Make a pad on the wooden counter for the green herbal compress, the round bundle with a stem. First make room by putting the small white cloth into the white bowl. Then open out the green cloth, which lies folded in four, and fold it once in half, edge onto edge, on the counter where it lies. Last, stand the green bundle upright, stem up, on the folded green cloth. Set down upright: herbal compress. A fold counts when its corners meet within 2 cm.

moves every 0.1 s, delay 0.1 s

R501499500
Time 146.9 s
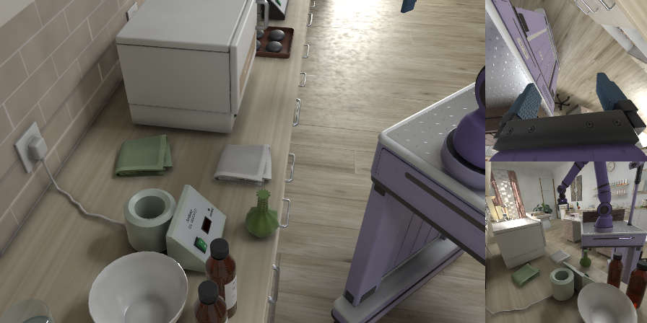C542 R596617533500600501443499582094e628503455

R497502496500501500500
R491506490500503500494
R483511483500505500500
R474516476500507500494
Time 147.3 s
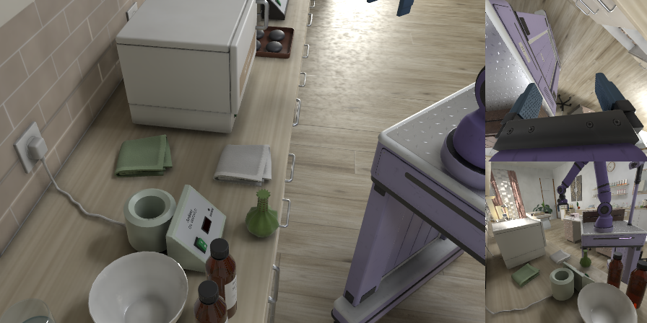C542 R593619530500600501446500584088e627503455

R468520470500508500500
R466521468500509500496
R466522468500509500500
R466521468500509500496
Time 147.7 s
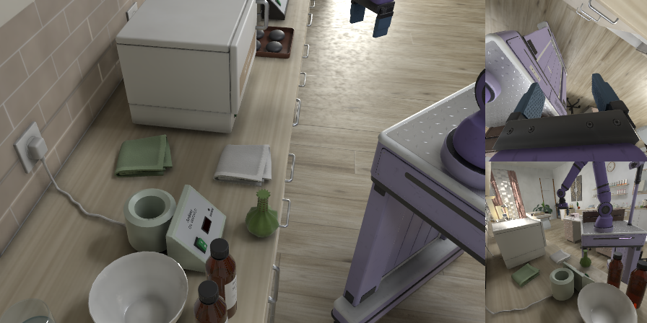C542 R578628517501600501457500590080e623504456

R465521467500510501500
R465522467500510501495
R466522469500509500500
R466521469500509500496
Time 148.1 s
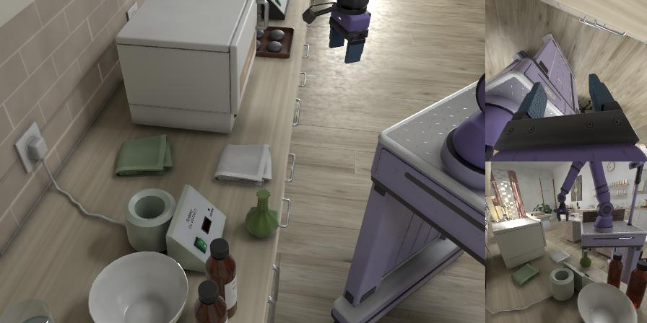C542 R562638503500600501470499595071e613506459

R465521468500510500500
R466521468500510501496
R466521468500509501500
R466521468500509501496
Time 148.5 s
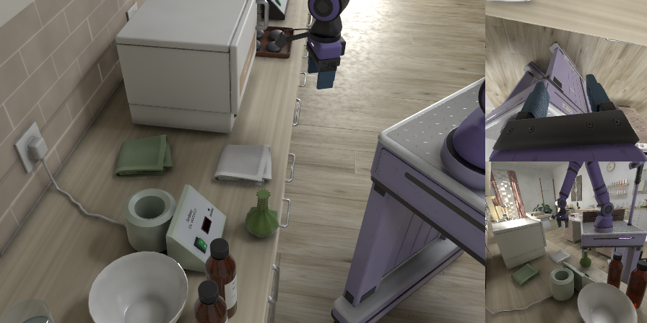C542 R545648489500600501485499599063e599510461

R465521468499509500500
R465521468499509500496
R465521468500509501500
R466520469500509501496
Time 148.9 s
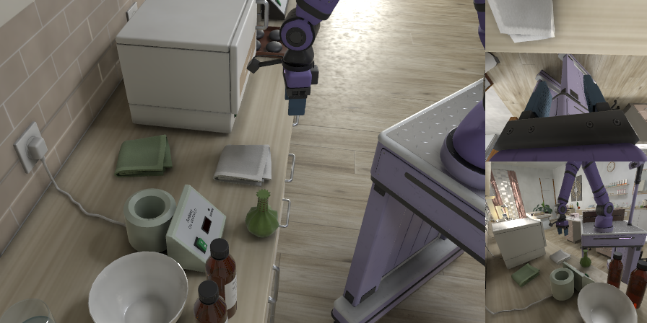C542 R529658475501600500499500600055e582517458

R466520469500509500500
R467520470500509500500
R473517474500508501500
R481512481500506501500
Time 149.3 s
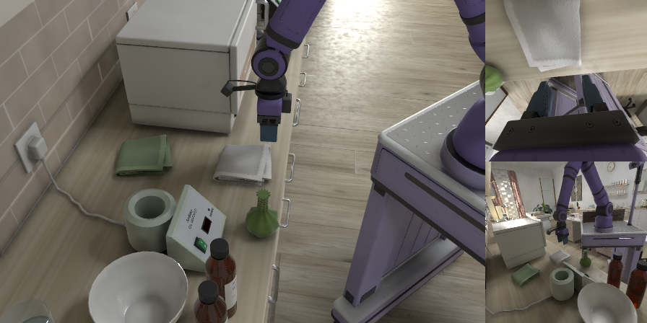C542 R514668461501600500512500599051e566525451

R490505490
R496501496
hold
hold
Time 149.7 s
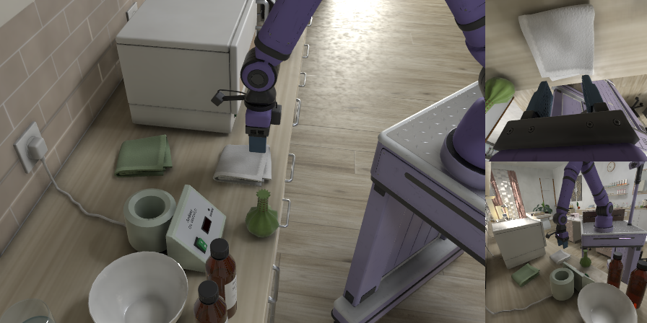C542 R509670458500600500516500599051e561529448

R502498500
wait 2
R503498500
R503497500
hold
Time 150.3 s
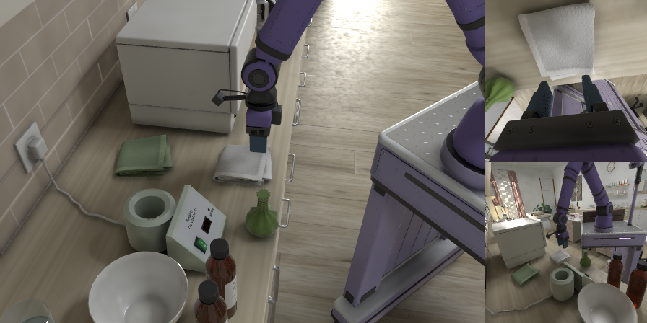C542 R510670457500600500516500599051e561529448

hold
R497505501
R493511502
R488519502
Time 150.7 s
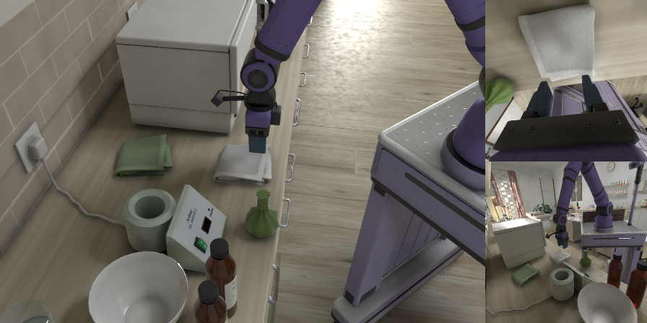C542 R509672458500600500516500599051e560529448

R485522503
R487519503e482518506
R491513502e488513505
R496506501e494507502
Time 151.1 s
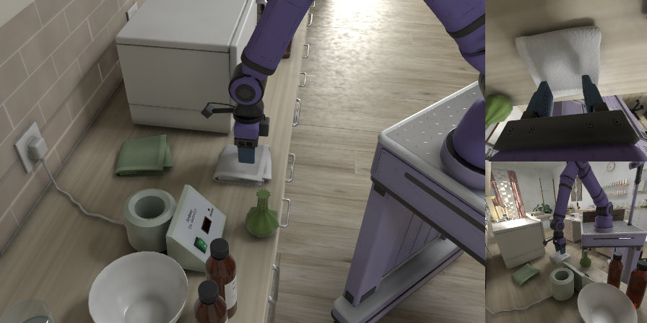C542 R503681459500600500516500599051e552537450

R500501500e498502501
R502499500
hold
hold
R501501500
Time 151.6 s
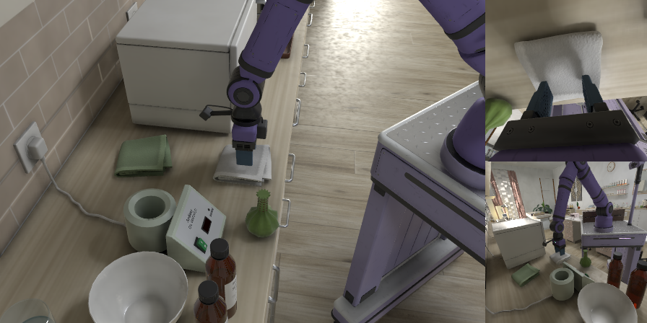C542 R502682459500600500516500599051e551539451

R501503500
R501505500
R501505500
R501504500
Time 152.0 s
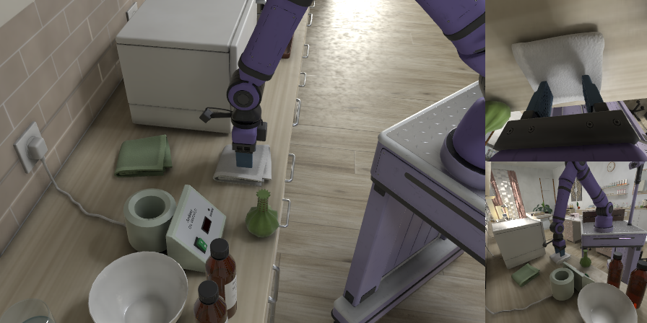C542 R502684459500600500516500599051e550540451

R501503500
R502504500
R502505500
R501505500
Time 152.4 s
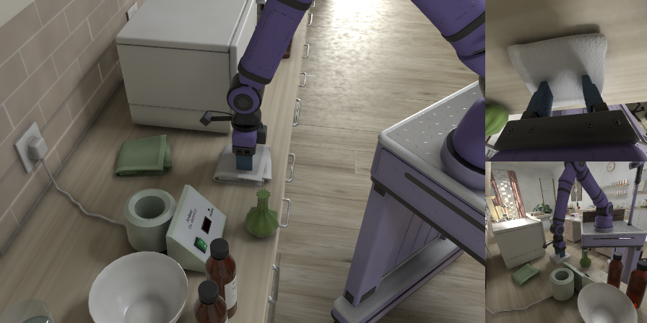C542 R502686459500600500516500599051e548542451

R501504499500500500497
R501504499
R501505500
R501497500
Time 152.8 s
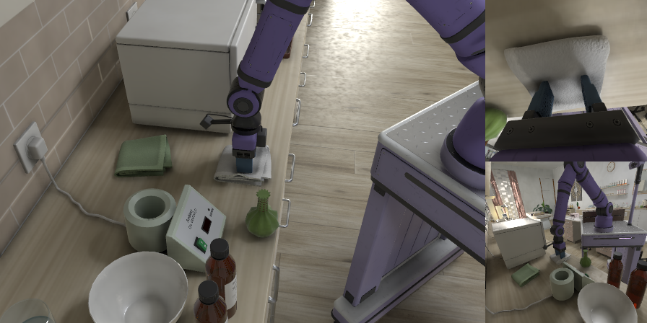C542 R502688459500600500516500599048e547543451

hold
hold
hold
hold
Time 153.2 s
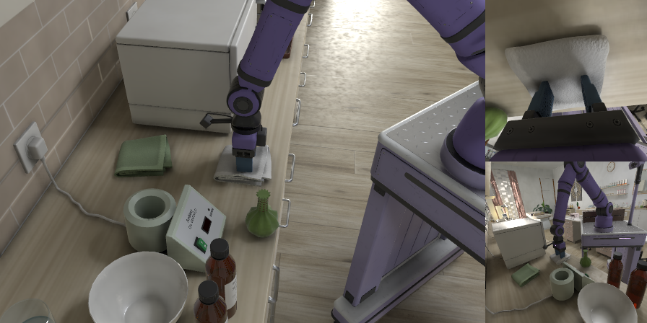C542 R502688459500600500516500599048e547543451

hold
R501502500
R501505500500500500493
hold
R502502499500500500491
hold
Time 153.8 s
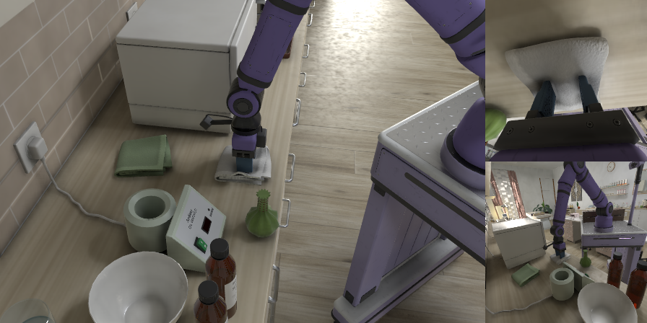C542 R502688459500600500516500599042e547544451

R501502500500500500492
hold
R502502500500500501490
hold
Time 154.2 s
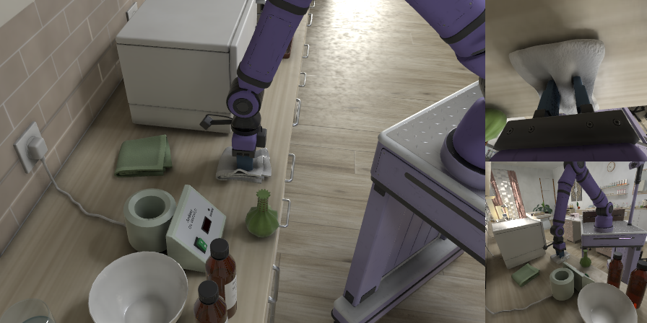C542 R502688459500600500516500599026e547544451

R501502500500500500490
R502502500500500499490
R503503500500500500492
R503503500500500500492
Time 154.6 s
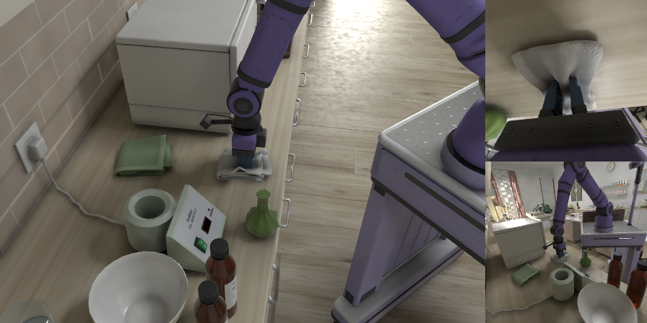C542 R502688459500600500516500599015e547543451

R503502499500500500493
R503503499500500500493
R503503500500500499493
hold
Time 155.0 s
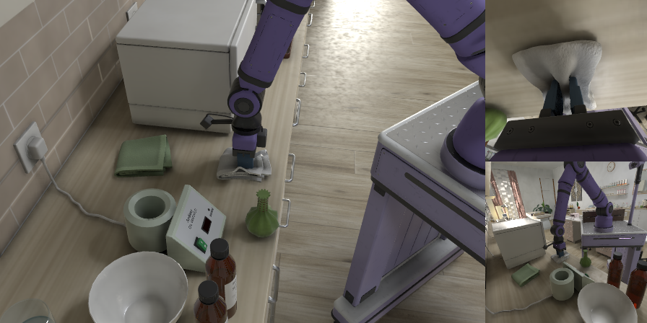C542 R502688459499600500516500599014e547543451

hold
R502493498500501500500
R501482496500503500500
R500467494500504500500
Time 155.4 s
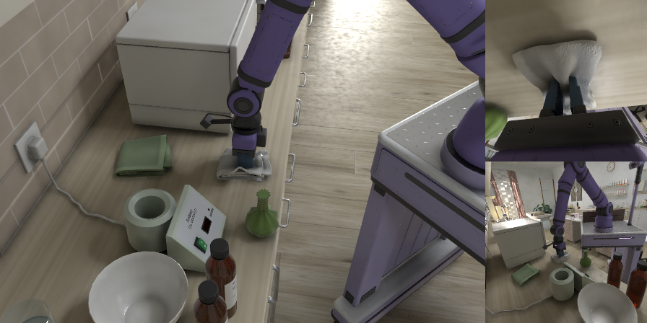C542 R502687459500600500517500599014e548542451

R499454493500505500500
R498447492500507500500
R496447489500507500500
R493450481500508500500
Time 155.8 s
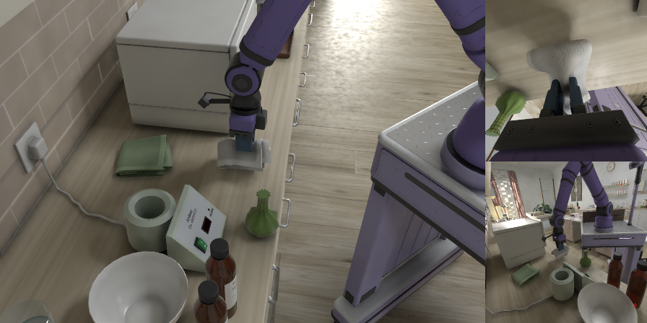C542 R501670456500600500524500597014e558531446

R489457472500509500500
R485468463500511500500
R481477456500511500500
R479485453500511500500
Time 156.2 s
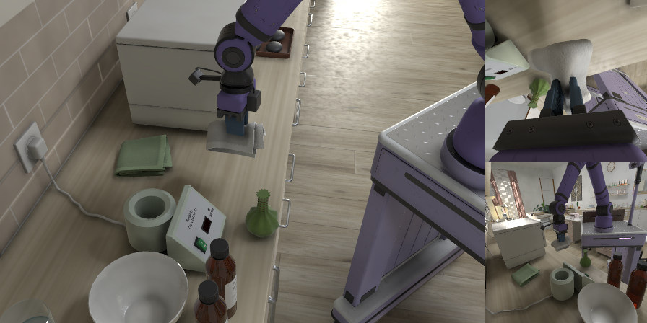C542 R495651445500600500536500593014e567524437

R479489452500511500500
R479490451500511500500
R479491451500510501500
R479492451500510501500
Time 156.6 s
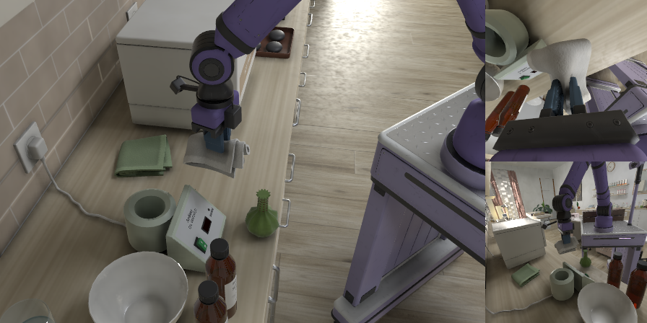C542 R485646424500600500550500586014e564526425

R479493452500511500500
R478494451500510500500
R479496451500510500500
R479497450500510501500
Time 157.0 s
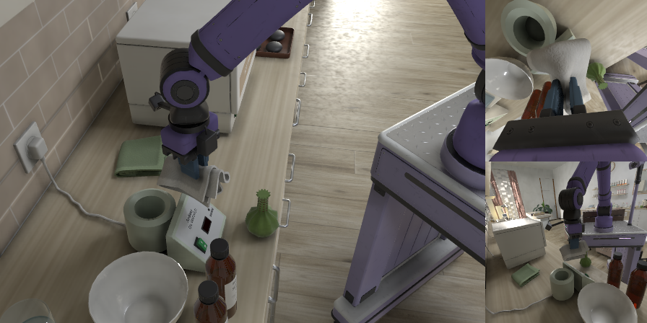C542 R475643402500600500562500578014e560532413

R478497451500509501500
R478498451500509500500
R479499451500510500500
R479501451500510501500
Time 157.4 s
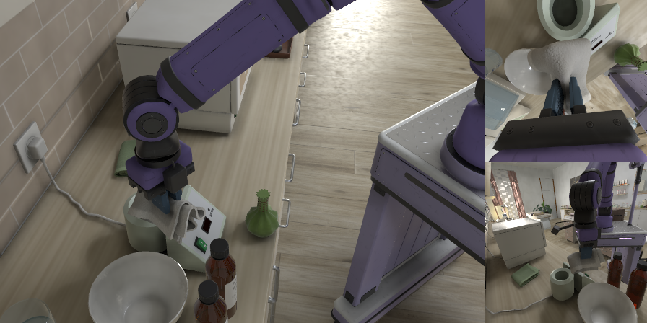C542 R464643381500600500572500569013e554542400

R480504454500510501500
R484513463500508500500
R489523474500505500500
R495530486499503501500
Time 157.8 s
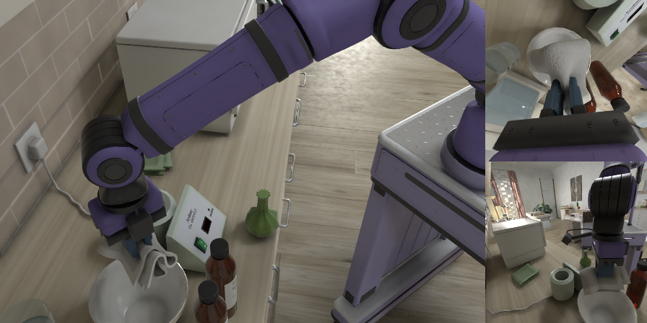C542 R455646361500600501581499559013e548555390

R498533495
R500534500
R501535500
R501534500
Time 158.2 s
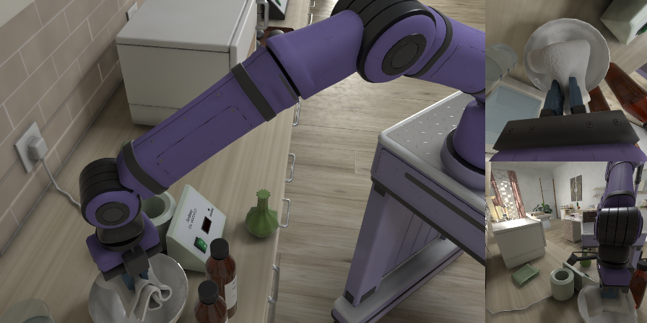C542 R453661357500600500582500558013e544565386

R501533501
R501528501
R501522500
R501511500
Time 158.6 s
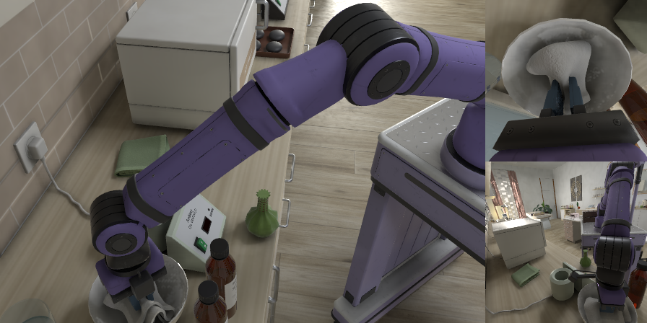C542 R454676357500600500582500558013e541573385

hold
R501498500
hold
hold
hold
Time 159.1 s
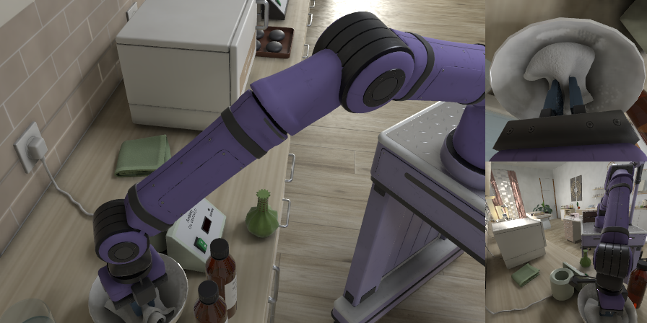C542 R453679357500600500582500558013e540575384

R501496500500501500511
R501495500500501500535
R501494500
R501493500500500500507
R501489501
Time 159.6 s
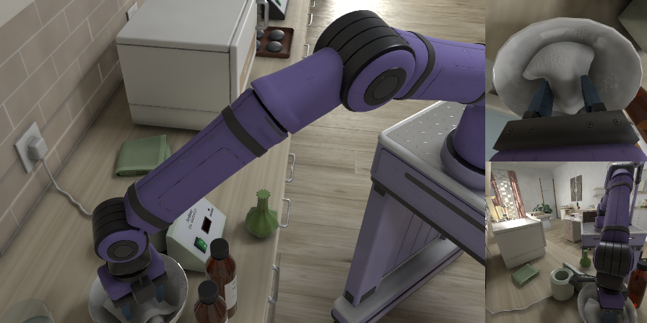C542 R453678357500600500582500557048e540574384

R501482501
R501470501
R501461504
R500463514500502500500
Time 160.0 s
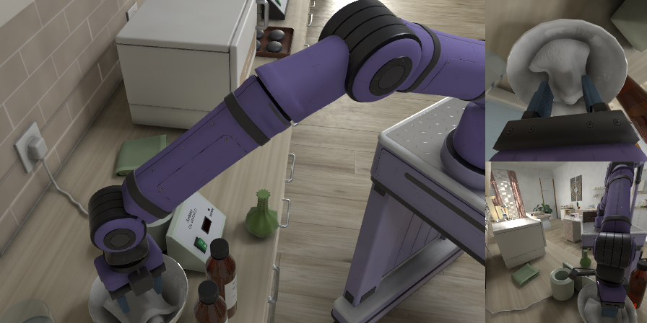C542 R453670357500600500582500557050e542569385

R499471526500504500500
R497484539500506500500e499484521
R496493548500508500500e496488524
R495498552500508500500e495491524
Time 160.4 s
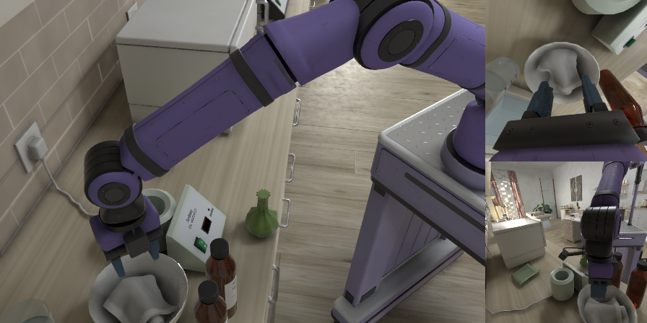C542 R453658368500600500585500553050e544560392

R496499552500507500500
R495499553500508500500
R495499552500508500500
R496499552500508500500
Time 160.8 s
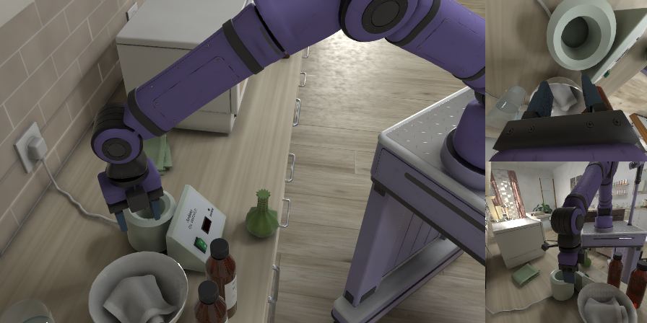C542 R450658391500600500591500542050e542556402

R496498553500508500500
R496500552501508500500
R495501552501508500496
R495504552500507500500
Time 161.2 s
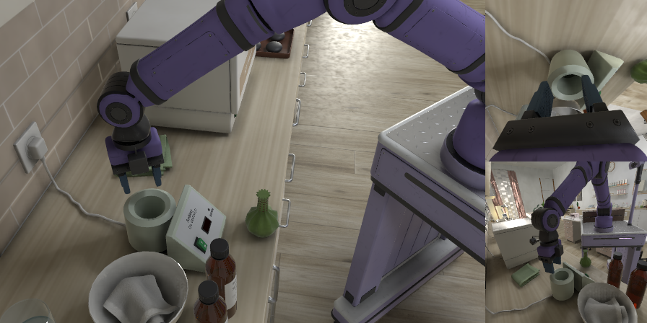C542 R448658414500600500595500531050e540555412

R496507551500507500492
R496512550500508500500
R496515547500507501493
R496516548500507501500
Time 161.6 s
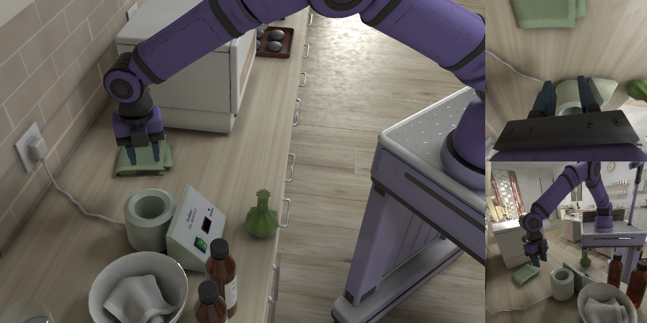C542 R446662437500600500598500520038e536558423

R496516544500507500497
R497513534500505500500
R499508522500503500500
R500502510
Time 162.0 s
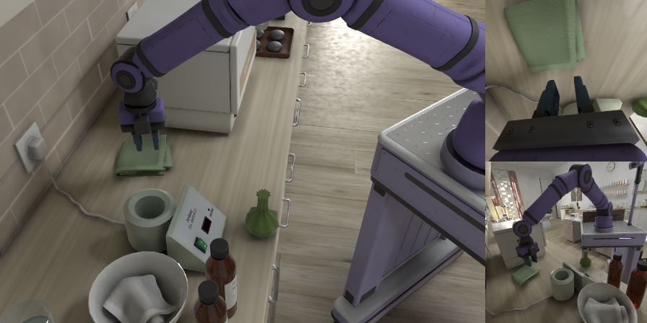C542 R445669456500600500599500510028e532564433

R501500503501501500500
hold
hold
R501506505
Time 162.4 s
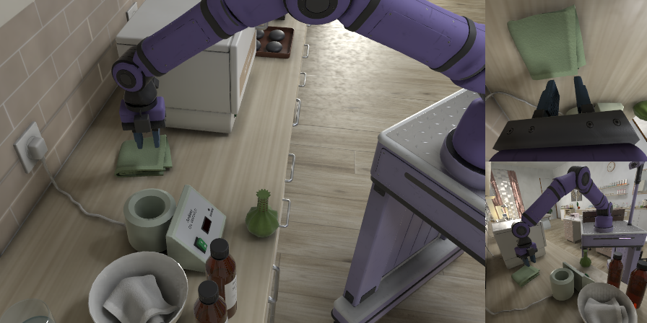C542 R444670458500600500600500508028e531565434

R500514510
R500523515
R499526516
R499525513500499501500
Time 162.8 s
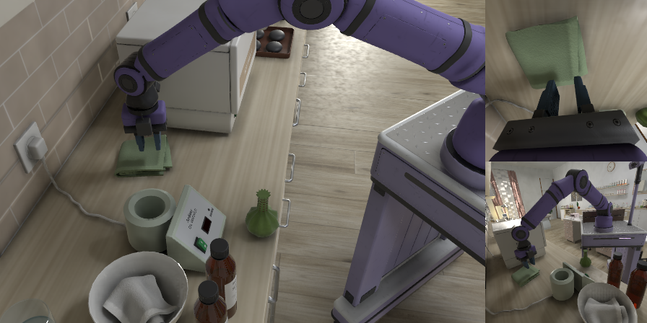C542 R444677462500600500600500508028e529570436

R500519507
R501515502
R502512501
R503506500
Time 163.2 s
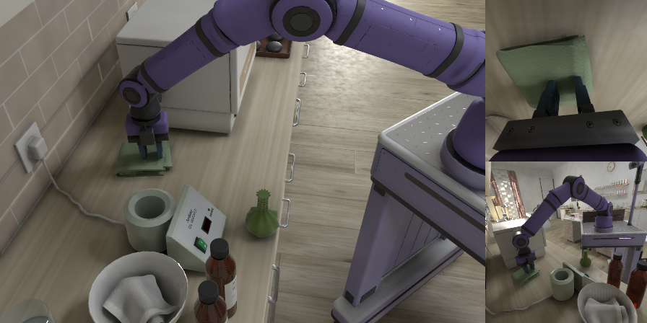C542 R444687466500600500600500509028e526576439

R504501499
R510500496500501500500
R517500493500502500500
R525500489500504500500
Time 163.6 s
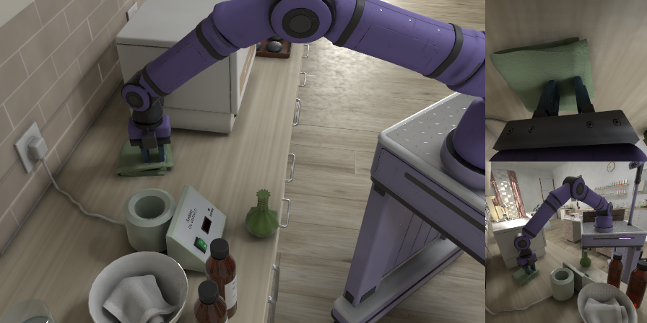C542 R445688465499600500600501509028e526576439

R531500487500504499500
R535500486500504499500
R535500486500505500500
R534500486500505500500
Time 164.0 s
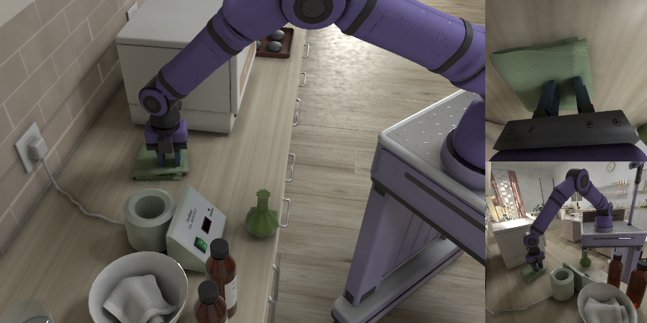C542 R457688460500600500600500503028e530567434

R535500486500504499500
R535500486500504499500
R534500486499505500500
R534501486499505500500
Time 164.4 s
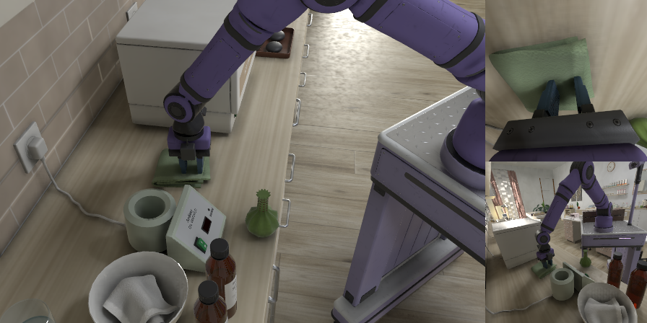C542 R471688454500600501600500497028e535558430

R535500485500504499500e511485495
R534500484500504499500e510486493
R533501482500504499500e510488491
R529500478e509489488
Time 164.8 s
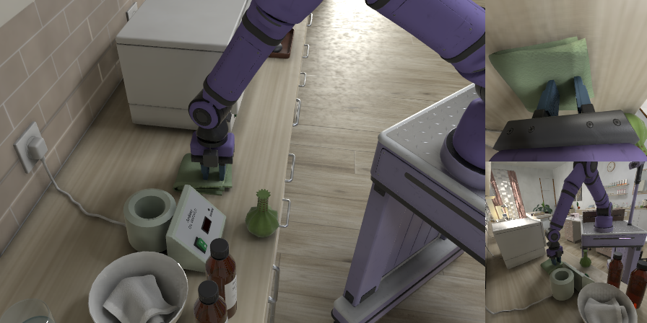C542 R484688448499600500599501490028e540551427

R525501476500501500500e508491486
R521501477
R516500481500500499496
R509500488
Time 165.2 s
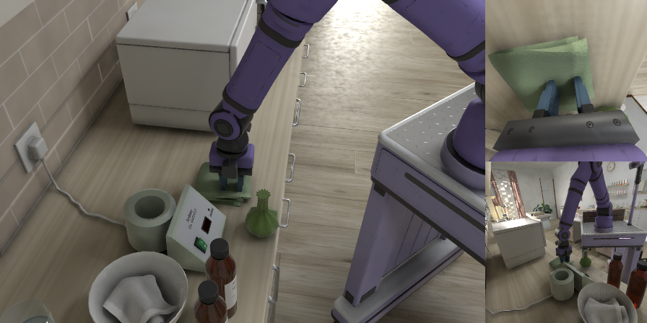C542 R494688438499600500599501488028e544546422

R505501494499500500496
hold
R502500500500500500495
hold
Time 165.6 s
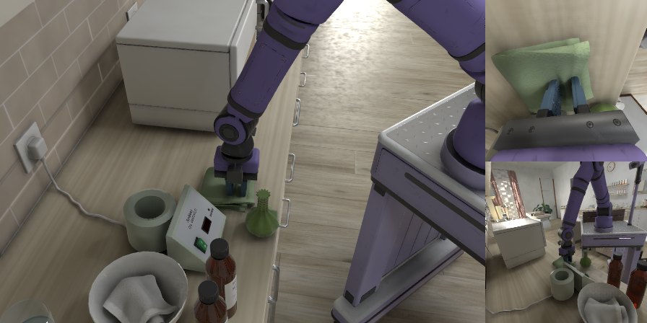C542 R496688435499600500599501488020e545546420

R501500499500500500496
hold
R501501500500500500496
hold
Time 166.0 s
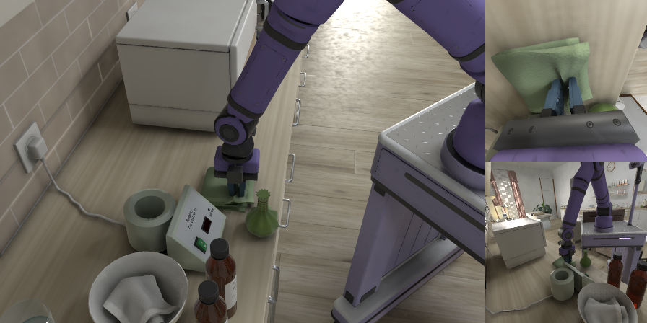C542 R496688435500600500599500488013e545546420

R501500499500500500495
hold
R501500500
hold
R501500501
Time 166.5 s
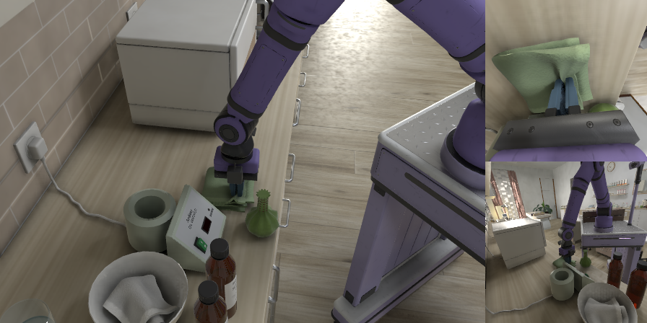C542 R496688435500600500599500488004e545546420

hold
hold
R498492501499500499500
R493484501498500498500
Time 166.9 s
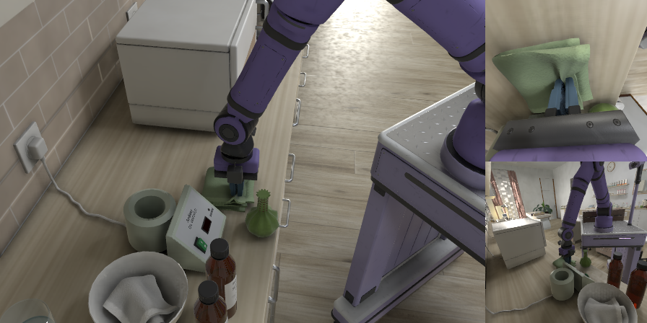C542 R496688435500600500599500488004e545546420

R485477503497500495500
R478474504495500491500
R471476506493500487500
R467481507492500484500
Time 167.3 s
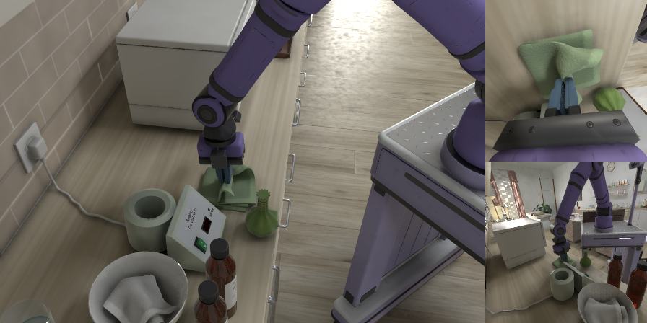C542 R488678437510599494599489488004e546545422

R466487507491500484500
R467494505491500484500
R469500505491500484500
R471505505492500485500
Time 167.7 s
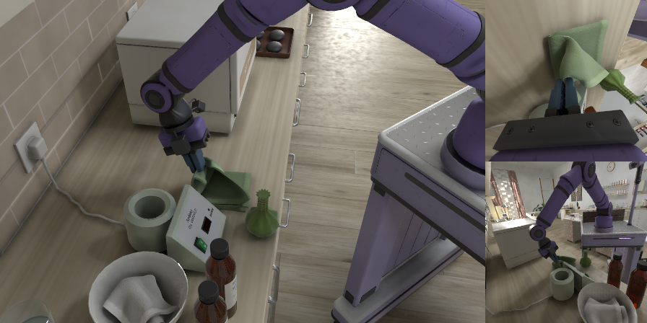C542 R473674440534592481593464491004e536557429

R472512506493500487500
R473518505493500489500
R476519504495500491500
R480517503496500494510
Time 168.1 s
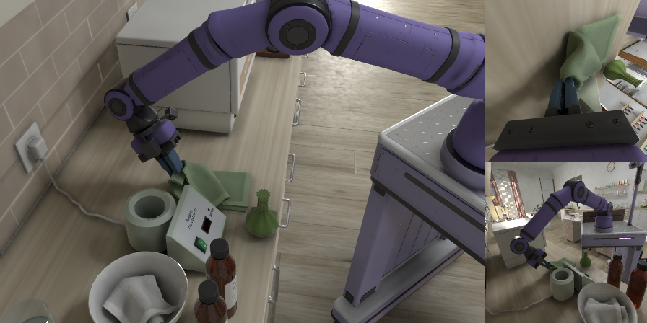C542 R460680443550582472585447496004e525581437

R487512501498500497505
R492506502500500499516
R495500500500500500500
R497495501
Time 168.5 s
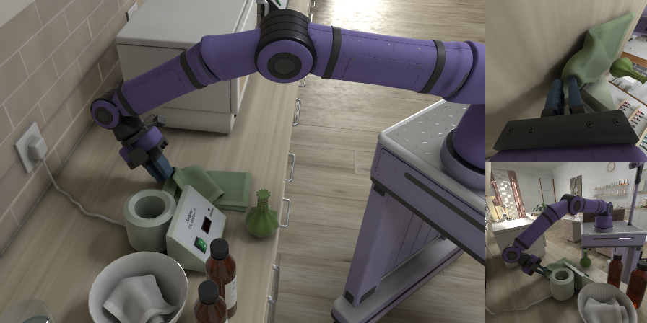C542 R455685444554579470582443497022e520598441

R495487501
R493481501
R495480501500498502500
R499480501500496504500
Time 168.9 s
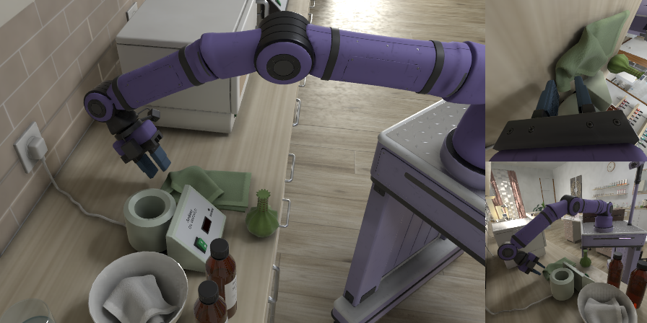C542 R452680445554579470582443498029e520599442

R504483501501493507500
R508488500502490510500
R512491499502488512500
R515491500501487513497
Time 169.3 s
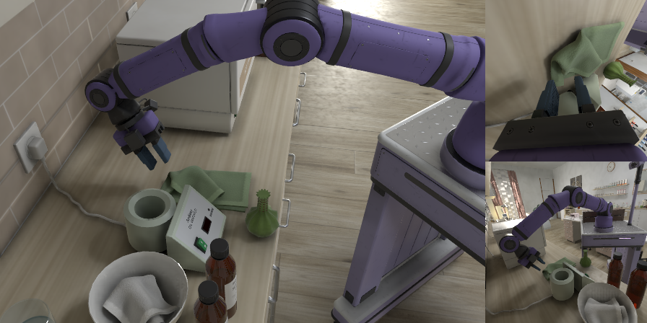C542 R453674445547585478588453507029e523588439

R516491500501487513500
R515491499502487513500
R515491499502486513500
R515490499502486513500
